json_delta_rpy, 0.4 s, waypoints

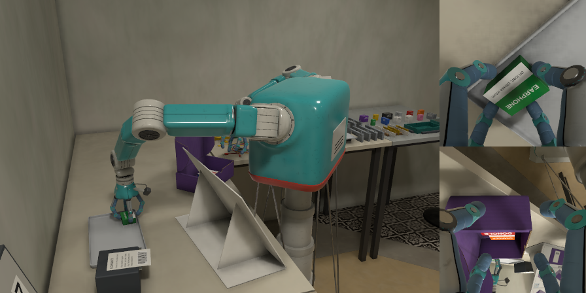R 378 -215 927, 1 53 -85, -69 61 38, 80, tips 0 -47 123, 46 0 123, 0 46 123, -47 0 123. L 506 359 848, 1 -1 -100, -78 63 -1, 56, tips 0 36 124, 32 0 123, 0 -33 123, -32 0 123. Base. Camera -364 1275 1538, 45 -83 -34, -88 -47 -1

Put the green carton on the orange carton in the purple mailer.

{"right": {"position": {"x": 0.1, "y": 0.0, "z": 0.1}, "thumb": {"thumb_x": 0.0, "thumb_y": -0.1, "thumb_z": 0.0}, "index": {"index_x": -0.3, "index_y": 0.0, "index_z": 0.0}, "middle": {"middle_x": 0.0, "middle_y": 0.3, "middle_z": -0.7}, "ring": {"ring_x": -0.2, "ring_y": 0.0, "ring_z": 0.4}}, "left": {"position": {"x": 0.1, "y": 0.0, "z": 0.0}, "grip": 0.43, "thumb": {"thumb_x": 0.0, "thumb_y": -0.5, "thumb_z": -0.1}, "index": {"index_x": -8.0, "index_y": 0.0, "index_z": 0.0}, "middle": {"middle_x": 0.0, "middle_y": 0.8, "middle_z": 0.0}, "ring": {"ring_x": 0.6, "ring_y": 0.0, "ring_z": 0.3}}}
